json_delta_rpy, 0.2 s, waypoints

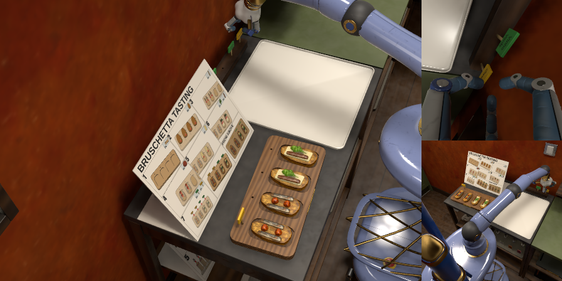R 799 -203 98, 43 -14 -89, 90 0 43, 31, tips 0 -24 133, 20 11 133, -20 12 133. Base. Camera 186 1116 1309, 31 -54 -78, -90 -43 -7

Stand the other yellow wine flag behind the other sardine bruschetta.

{"arm": {"position": {"x": 0.3, "y": 0.3, "z": -0.1}, "thumb": {"thumb_x": 0.0, "thumb_y": 0.1, "thumb_z": 0.4}, "index": {"index_x": -0.3, "index_y": 0.3, "index_z": -0.2}, "middle": {"middle_x": -0.1, "middle_y": 0.0, "middle_z": -0.1}}, "base": {"forward": 0.1, "left": 0.0, "turn_left": 0.0}}
